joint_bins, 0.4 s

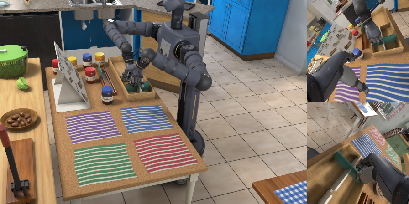R joints 96 16 -97 111 94 -49 -4, 365 101 74, 3 -5 -100, -13 99 -5, 1, tips 14 38 124, 21 56 125, 4 53 126, -12 49 120, -28 49 109. L joints 81 75 -57 104 117 -85 -37, 450 320 213, 0 0 -100, -35 94 0, 96, tips 15 12 123, 21 -106 124, 4 -106 125, -13 -107 122, -28 -104 102. Torso joints 582. Base. Camera 1034 1752 1035, -37 -77 -52, -91 41 5

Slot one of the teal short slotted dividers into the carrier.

126 129 125 131 119 132 132 0 128 128 128 128 128 128 128 128 128 128 128 128 128 128 128 128 128 128 128 128 128 128 255 128 128 128 128 128 128 128 128 128 128 128 128 128 128 128 128 128 128 128
